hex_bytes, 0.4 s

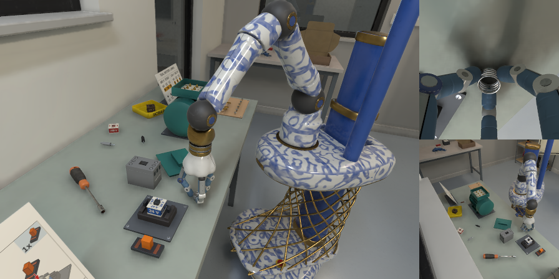R -5 518 574, -1 100 -1, 96 0 -28, 22, tips 0 -19 146, 16 9 146, -17 9 146. Base. Camera 536, 3 50 87, 100 -6 0

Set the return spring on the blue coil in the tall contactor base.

6F273A570800800800F368008147FE800800800800800800800800800
